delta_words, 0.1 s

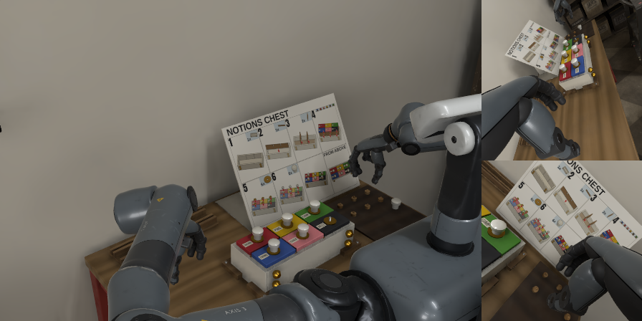R 338 779 1270, 1 100 0, -70 0 71, 40, tips 17 18 124, 26 75 125, 6 75 124, -13 40 67. L -112 727 845, 0 100 1, -43 0 -90, 66, tips 17 -6 124, 27 -88 125, 6 -88 125, -13 -40 67. Base. Camera 936, 0 50 87, 100 0 0

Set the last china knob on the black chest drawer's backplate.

R right 42 up 1 away 22 ccw 12 tipright 1 close 1t500500500i500500500m500500500r500500499 L right 0 tipaway 0 open 1t500500500i501499500r500500500 B500500500
